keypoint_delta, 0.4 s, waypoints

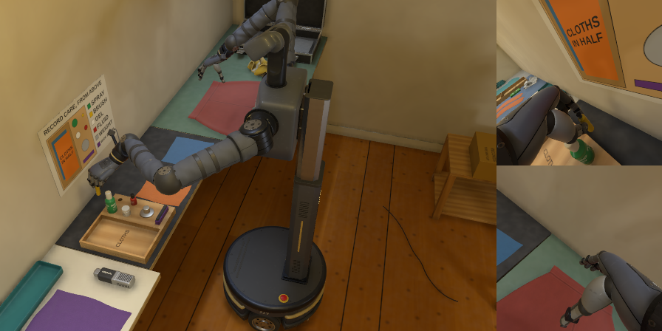R -166 1109 1956, 0 100 0, -97 0 24, 96, tips 15 -12 123, 21 106 124, 4 106 125, -13 107 122, -28 104 102. L -570 1187 1277, -29 96 2, 72 21 66, 3, tips 15 -34 124, 16 -59 125, 7 -45 63, -10 -42 56, -22 -42 51. Base. Camera 1343, 1 65 76, 100 -1 0

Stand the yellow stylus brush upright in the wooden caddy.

R500500500499500500499500500 L560526543503500500509503507t501487496i501512496m500500500r500500500l501500500 B500500500
